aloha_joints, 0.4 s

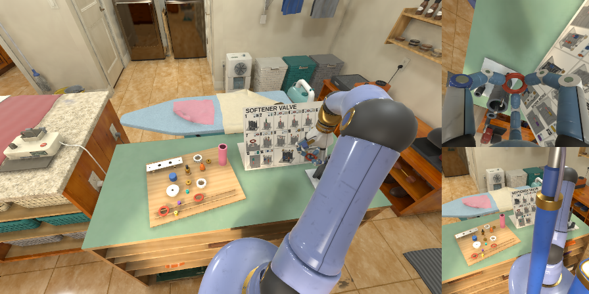R joints 43 33 12 88 -9 62 -26, 473 -284 166, -3 0 -100, 100 -4 -3, 36, tips 0 -27 132, 22 13 132, -22 13 133. Torso joints 574. Base. Camera 20 140 750, 69 -9 -72, -13 -99 0
[0.748, 0.573, 0.217, 1.537, -0.149, 1.074, -0.447, 0.25, 0.000, -0.027, 0.132, 0.022, 0.013, 0.132, -0.022, 0.013, 0.133, 0.574, 0.000, 0.000, 0.000]

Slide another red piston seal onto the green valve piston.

[0.872, 0.739, 0.219, 1.191, -0.155, 1.228, -0.588, 0.23, 0.000, -0.026, 0.132, 0.020, 0.012, 0.132, -0.021, 0.012, 0.132, 0.574, 0.000, 0.000, 0.000]
